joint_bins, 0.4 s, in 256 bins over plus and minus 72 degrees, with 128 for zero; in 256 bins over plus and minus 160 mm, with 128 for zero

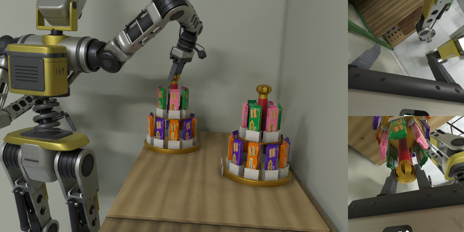R joints 29 131 -31 120 -37 73 96, 266 -373 1142, 4 34 -94, -99 11 0, 39. L joints -25 7 1 134 48 -105 71, 212 113 858, -5 -62 -78, -82 47 -32, 110. Torso joints 469. Base. Camera -1115 -844 1292, 93 31 -20, 33 -94 4

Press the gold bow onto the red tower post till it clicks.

129 129 129 128 129 129 128 152 128 128 128 128 128 128 128 255 128 128 128 128
